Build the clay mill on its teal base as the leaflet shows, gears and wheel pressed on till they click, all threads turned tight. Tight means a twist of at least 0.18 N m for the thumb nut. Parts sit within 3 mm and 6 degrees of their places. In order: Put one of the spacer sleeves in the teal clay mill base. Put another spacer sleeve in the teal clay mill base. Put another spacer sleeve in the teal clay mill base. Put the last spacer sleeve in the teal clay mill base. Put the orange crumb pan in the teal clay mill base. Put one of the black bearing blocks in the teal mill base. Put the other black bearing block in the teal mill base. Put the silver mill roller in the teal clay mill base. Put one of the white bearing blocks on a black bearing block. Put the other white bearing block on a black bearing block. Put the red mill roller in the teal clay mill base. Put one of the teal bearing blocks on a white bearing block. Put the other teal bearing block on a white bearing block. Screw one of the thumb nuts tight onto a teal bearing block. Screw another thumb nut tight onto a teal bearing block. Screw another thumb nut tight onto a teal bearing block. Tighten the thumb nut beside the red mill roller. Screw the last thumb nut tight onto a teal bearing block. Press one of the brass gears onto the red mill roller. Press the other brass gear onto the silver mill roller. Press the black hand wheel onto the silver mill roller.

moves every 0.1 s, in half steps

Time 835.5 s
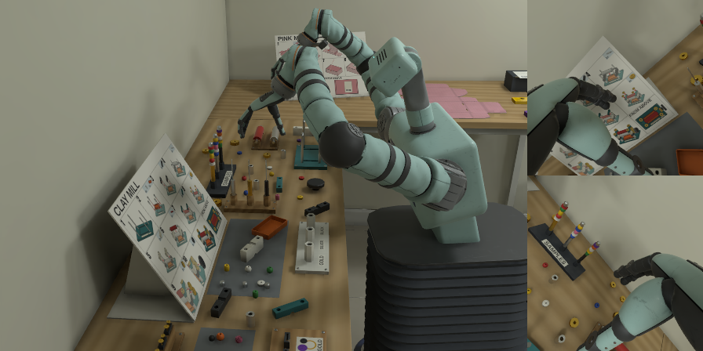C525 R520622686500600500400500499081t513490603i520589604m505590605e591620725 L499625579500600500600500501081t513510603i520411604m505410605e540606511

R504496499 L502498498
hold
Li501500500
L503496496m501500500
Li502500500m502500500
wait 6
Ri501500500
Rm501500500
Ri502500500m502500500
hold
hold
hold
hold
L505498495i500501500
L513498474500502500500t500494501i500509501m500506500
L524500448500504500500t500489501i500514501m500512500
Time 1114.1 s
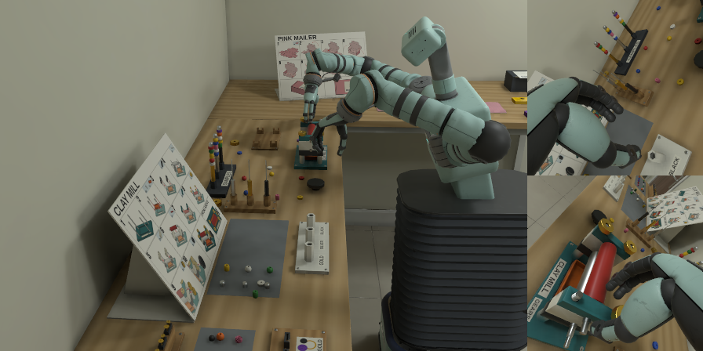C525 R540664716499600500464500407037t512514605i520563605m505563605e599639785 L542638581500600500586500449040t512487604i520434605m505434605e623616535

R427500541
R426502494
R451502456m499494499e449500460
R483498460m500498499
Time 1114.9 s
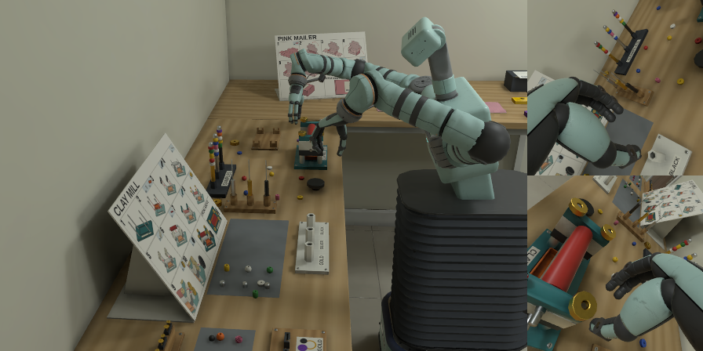C525 R527664713500600500464500407036t513515604i520563605m505564605e589640777 L541639581500600500586500449040t512487604i520434605m505434605e622616535

hold
R500498500
R500498500
hold
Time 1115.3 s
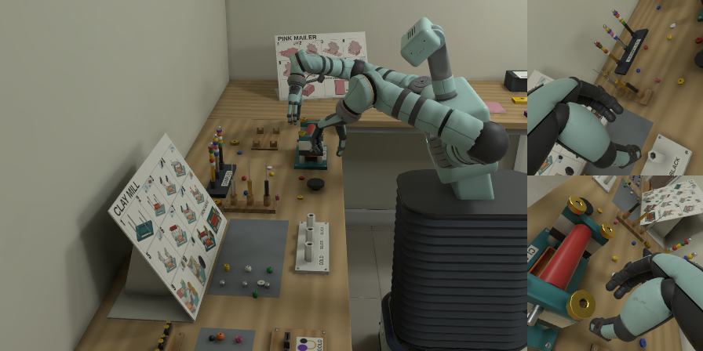C525 R526665713500600500464500407036t513515604i520563605m505564605e589641777 L541639581500600500586500449040t512487604i520434605m505434605e622617535

hold
hold
R546498484
R586498475
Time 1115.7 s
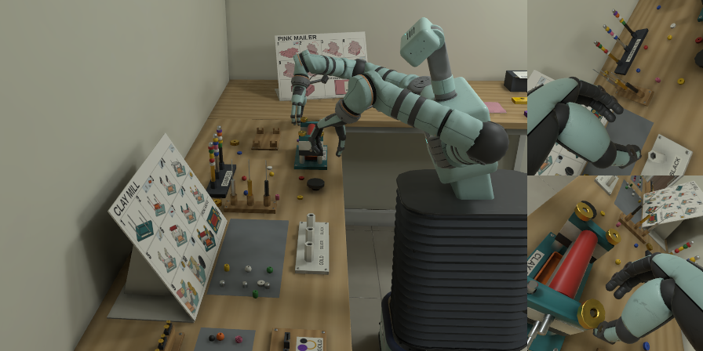C525 R531665712500600500464500407040t502511604i520563605m505564605e590640779 L541639581500600500586500449040t512487604i520434605m505434605e622617535

R579496513
R548494550t513509501
R481496557t504504500
R428500539t501501500
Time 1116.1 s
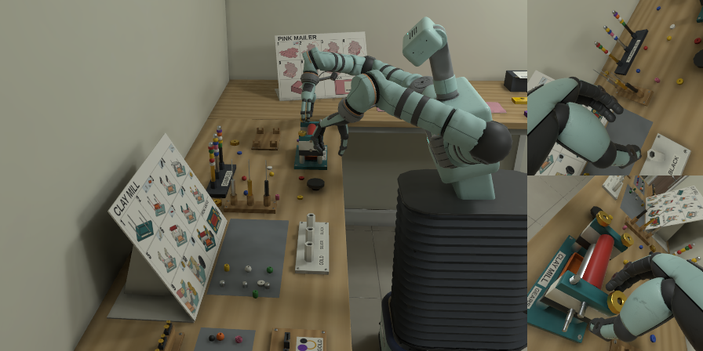C525 R535664719500600499465499406041t514515604i521566605m506572606e598639784 L542638581499600500586500449040t512487604i520434605m505434605e623616535

R424504494t499500500m499492499
R457504455m500494499
R525496444m500498500
R578492462
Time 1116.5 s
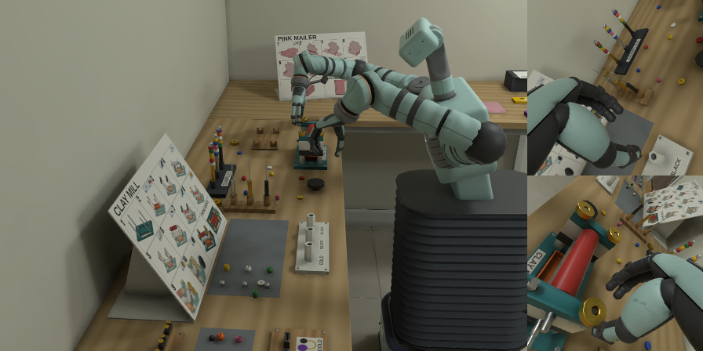C525 R531666712500600500464500407040t504510604i520564605m505563605e590641779 L540639581500600500586500449040t512487604i520434605m505434605e622617535

R580492509m500501500
R548494548t511509501
R479498559t504504500
R425502541t501501500
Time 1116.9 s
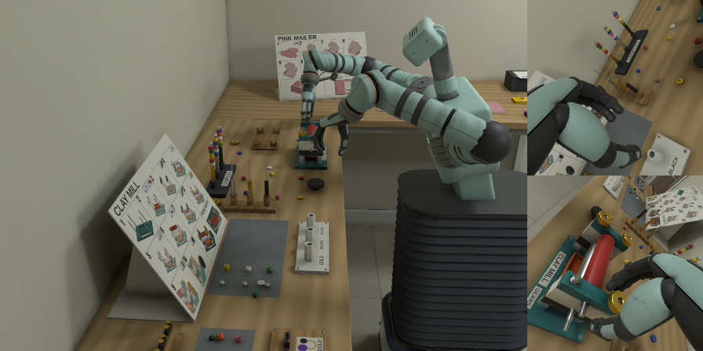C525 R535664719500600499465499406041t513515605i521566605m507572606e598640784 L542639581500600500586500449040t512487604i520434605m505434605e622616535

R424502494m498492499
R458502453
R527496444m500498500
R578492462e529486522
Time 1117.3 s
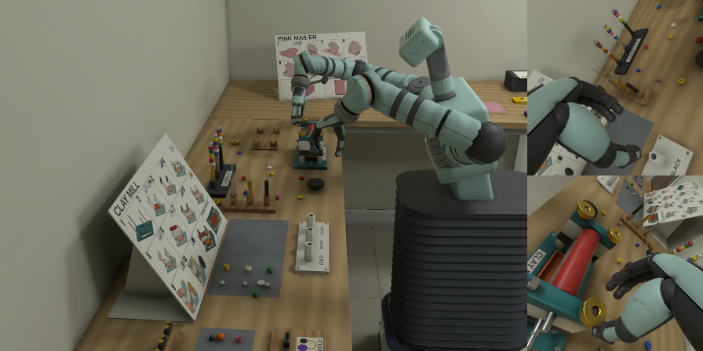C525 R531666712500600500464500407041t504510604i520564605m505563605e590641779 L540639581500600500586500449040t512487604i520434605m505434605e622617535

R578492508m500501500
R546494549t510509500
R479500559t503504500
R427502541
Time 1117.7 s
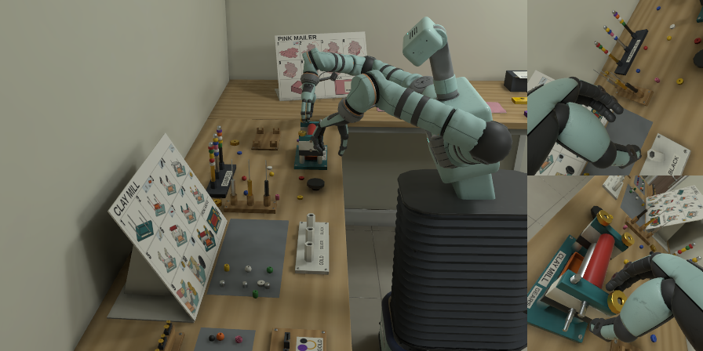C525 R535665719500600499465499406041t513515604i521567605m507572606e598639784 L542639581500600500586500449040t512487604i520434605m505434605e622616535

R426502494m498492499
R458502453
R525496444t499500500m500498500
R579492460
